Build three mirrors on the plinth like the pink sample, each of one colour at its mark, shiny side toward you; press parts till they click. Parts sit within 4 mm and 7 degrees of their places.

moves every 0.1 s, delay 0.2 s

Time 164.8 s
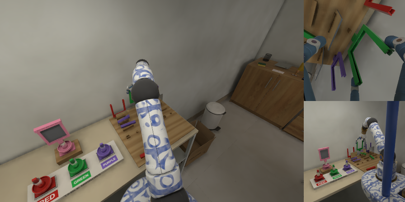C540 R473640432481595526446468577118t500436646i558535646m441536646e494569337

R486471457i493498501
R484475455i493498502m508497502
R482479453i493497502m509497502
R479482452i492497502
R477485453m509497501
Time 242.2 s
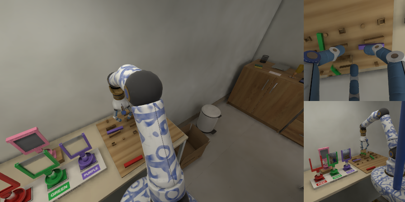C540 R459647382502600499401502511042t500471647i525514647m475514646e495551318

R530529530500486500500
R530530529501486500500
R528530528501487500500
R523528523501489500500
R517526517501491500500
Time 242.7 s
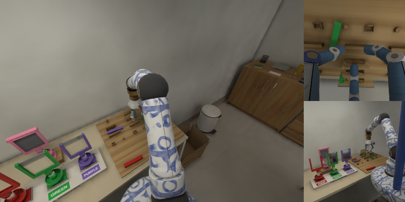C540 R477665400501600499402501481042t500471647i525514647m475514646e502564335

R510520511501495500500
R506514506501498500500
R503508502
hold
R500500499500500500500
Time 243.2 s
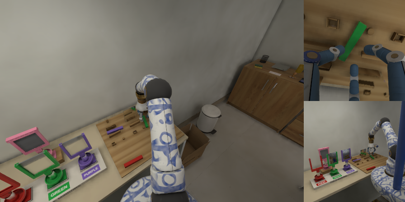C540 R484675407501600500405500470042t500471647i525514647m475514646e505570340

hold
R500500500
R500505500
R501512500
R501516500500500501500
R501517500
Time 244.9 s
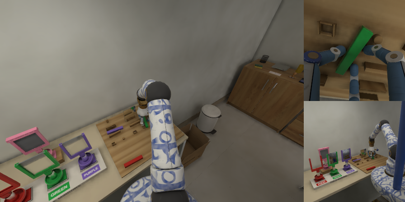C540 R485686407500600500405500470037t500474647i523513647m477513646e505575344

Rt500504497i496496496m503497497
R500499500t500506496i495494495m505495496
R500492500i496495497m505495497
R500482499t500508497i496495498m505495498
R496471495500501500500m504495498
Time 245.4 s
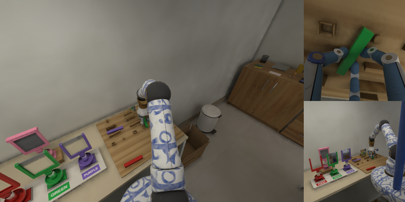C540 R485686407500600500405500470024t500479647i515510646m483511645e505575344

R492463492500503500500i496494498
R485458487500505499500i497494498m503495498
R479457482499507499500
R475459478499508500500
R473462475499509500500
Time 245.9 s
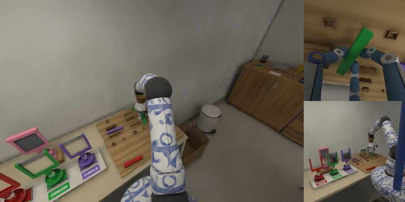C540 R481670404500600501403500474023t500479647i515510646m484510645e504566337

R471463474499510500500
R469465473499511500500
R468467472500511500500i498494499m502494499
R468469471500511499500
R467471470499511499500
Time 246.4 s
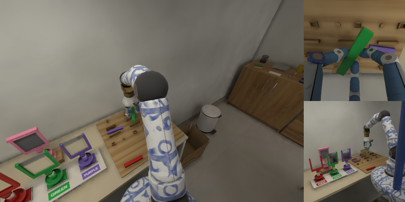C540 R466649391500600500400500491023t500479647i515510646m484510645e498554323

R466472470499511500500
R465473470499512500500
R465474469499512500500
R464477469499512500500
R464478468499512500500
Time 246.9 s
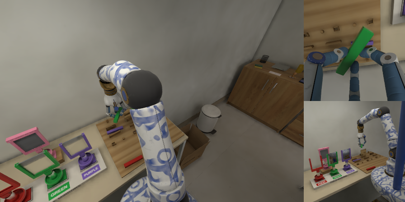C540 R448633374502600500401501513023t500479647i515510646m484510646e493547311

R464479468500512500500
R463480467500513500500
R463482467499513500500
R462483467499513500500
R461485466499513500500
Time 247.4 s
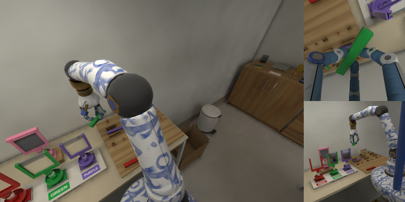C540 R426620355502600500408502538023t500479647i515510646m484510646e486546302

R462487465499513500500
R462490466499513501500
R461492466500513501500
R460495465500513500500
R460498465499513500500
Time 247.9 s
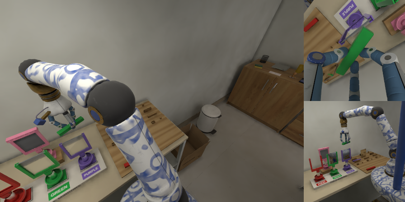C540 R407614338502600498418503558023t500479647i515510646m484510646e478548300

R461503466499513501500
R464508468499513501500
R470514473499511500500
R477519480500508500500
R487519488500504501500
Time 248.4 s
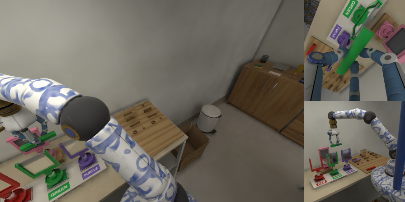C540 R386614319503600497435504576023t500479647i515510646m484510646e462557296

R495515495
R499508499
hold
hold
hold
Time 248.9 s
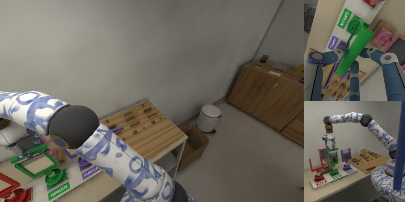C540 R380622313502600497441504581023t500479647i515510646m484510646e457560295

R498502498500501500500
R496506495501501499500
R496507495
R498507497
R500505499
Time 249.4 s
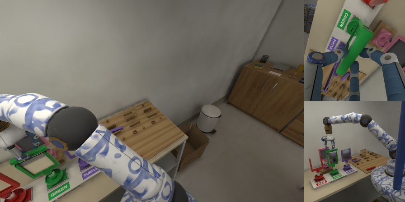C540 R379624312503600498442504581023t500479647i515510646m484510646e456561294

R500504499t500509496i498494498m501494498
R500505499
R500505500
R500505501t500508497i494496496m506497497
R500505500
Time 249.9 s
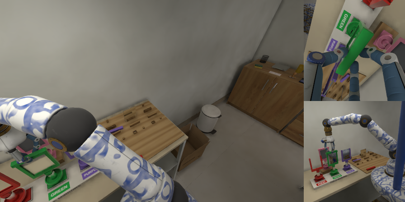C540 R378627311503600498442504581023t500478647i515510646m484509646e456561294

R500503500
Ri498495498m502495498
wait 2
Rt500504499i499497500m501498500
Rt500501500i499500500m500501500
Rt500499500i501501500m499501500
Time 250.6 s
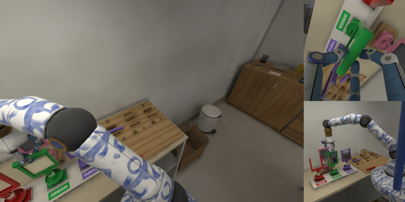C540 R378629311503600498442504581020t500479647i513510645m486510645e456562294

Rt500498500m498501500
Ri502501500
Rt500497500i503501500m497501500
Rt500496500i507502501m495502501
Ri507502501m494502501
Ri506501501m495501501
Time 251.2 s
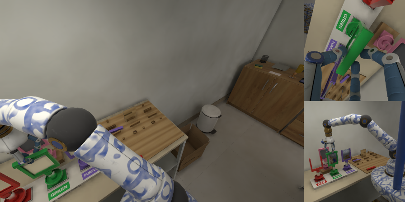C540 R378629311503600498442504581027t500475647i515512645m484512645e456562294

Ri504501501m496501501
R500497500
R500493500
R501490499i501500500
R501488499m499500500
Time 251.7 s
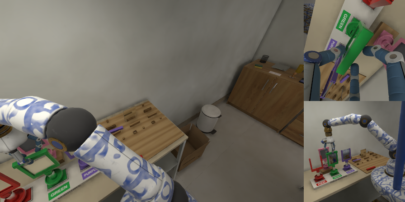C540 R378628311503600498442504581038t500472647i522514646m477514646e456562294

R503489497501501501500
R505494494
R507498492501500501500
R506501492501500502500
R504503494
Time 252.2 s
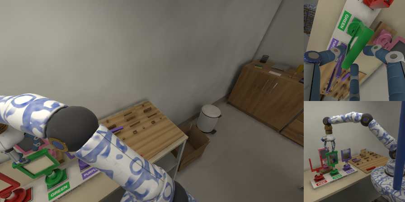C540 R380623309502600499442502582038t500472647i523514646m477514646e458559293

R502504497
R501505499
R500506500
R500508500
R500511500m500500501
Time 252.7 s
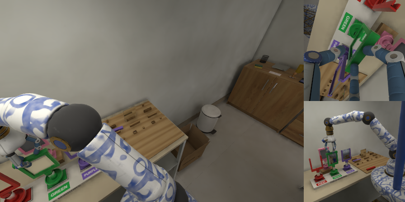C540 R381625307500600500443500582038t500472647i523513646m477514646e461556291

R500514500
R500516500i500501502m500501502
R499516500
hold
Ri500503502m499502503
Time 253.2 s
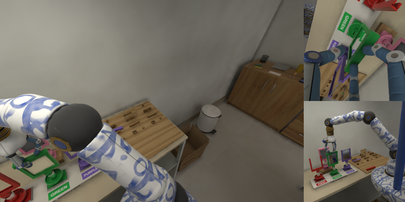C540 R380626308498600501443498582038t500472647i524512645m477512645e461556291

Ri500503503
Rm499503504
R499511500i500504503
R500503500i500504503m499504504
R499496500i500504503
R500491500
R502486502t500496500i504502500m495503501
R505483506t500490499i509503498m492503498
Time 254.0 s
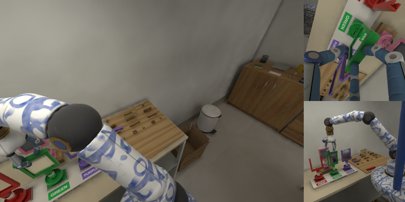C540 R381625307500600500443500582040t500472647i524515648m476515648e461556291

R509484511t500485500i513505498m488505498
R515486516500501500500t500483500i515507499m485507498
R521490521t500482500i516509499m484509499
R526494525500502500500t500482500i517509500m483509500
R528499527t500482500i517509500m483510500
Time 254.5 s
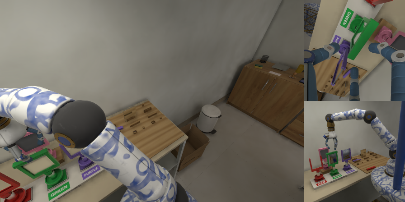C540 R385617312500600500443500582066t500458647i535521647m465520647e465554292

R530504526500502499500t500482500i517509500m483509500
R531508525500502499500t500482499i516509499m484509499
R531511525500502499500t500487500i514508499m486508499
R530513524t500490499
R529515524500502500500t500495500
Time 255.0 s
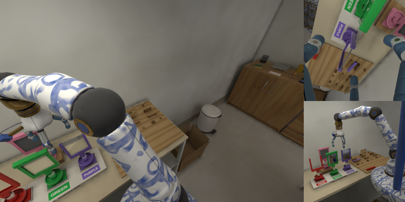C540 R400617326500600499446500584124t500429647i560534647m440535647e476548294

R528517524t500498500
R527519524501502499500
R525520524
R524521524500501500500
R523522524500502500500
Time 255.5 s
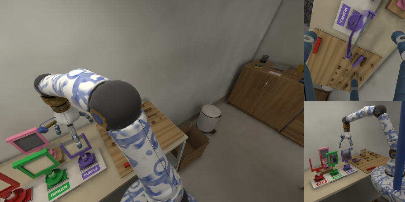C540 R416626339500600499448500586142t500420647i569540646m430540646e483545296

R521523525500502500500
R519525526
R518526526500501500500
R516526526501502500500
R515526526
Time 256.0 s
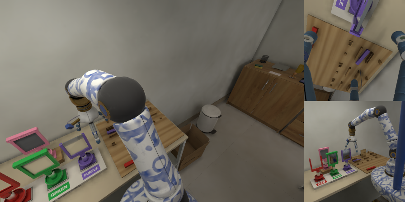C540 R428639352500600499451501587142t500420647i569540646m430540646e484546302

R513527526500501500500
R512528526500501500500
R510529526
R508530525501501500500
R507530522
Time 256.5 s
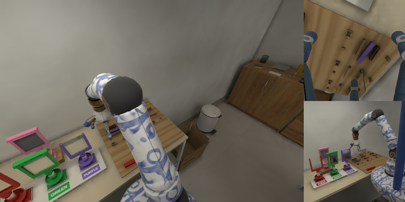C540 R436654367500600499453501588142t500420647i569540646m430540646e482552312

R505529520
R504527515501501501500
R502523511
R502518507
R501513503
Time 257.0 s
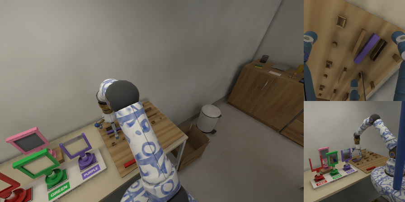C540 R439670378500600499454501589142t500420647i569540646m430540646e478562323

R500508501
hold
hold
hold
hold
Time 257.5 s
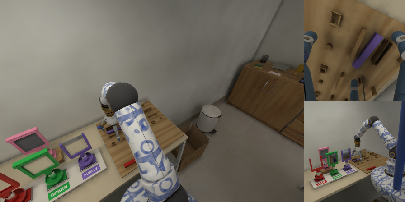C540 R439676380500600500454500589142t500420647i569540646m430540646e477565326

hold
R499500500
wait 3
R502506499
R502513499499500499500
R502517500
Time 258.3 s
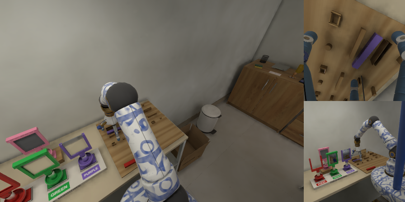C540 R439676380500600500454500589142t500420647i569540646m430540646e477565326

R501518500
R500515500
R500511500
R500507500
R500504500
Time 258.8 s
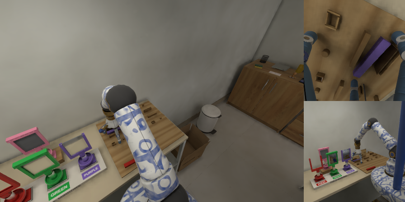C540 R440685380501600499454501589142t500420647i569540646m430540646e475570329

hold
hold
Rt500503500i497498500m503498500
Rt500509500i492496500m508496500
Ri496498501m504498501
Rt500507502i491495503m509495503
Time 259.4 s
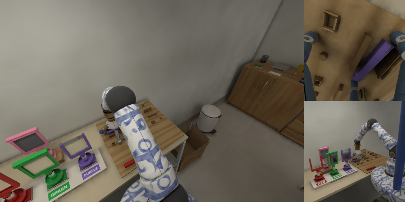C540 R440687380501600499454501589140t500422647i567539646m432539646e475570329

Rt500497500i498499500m502499500
Rt500500499i497499499m503499499
Ri503502499m497502499
Rt500504500
Rt500502501i496498501m504498501
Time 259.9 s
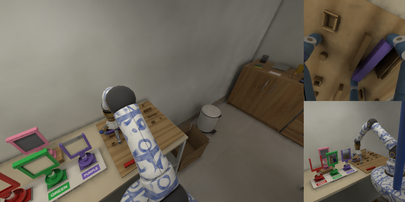C540 R440687380501600499454501589128t500428647i562535647m438536647e475570329

Rt500510502i482490502m518490502
Rt500519501i470483501m530483501
Rt500500499i500501500m500501500
Rt500501500i488498502m512498502
Rt500507500i475492501m525492501
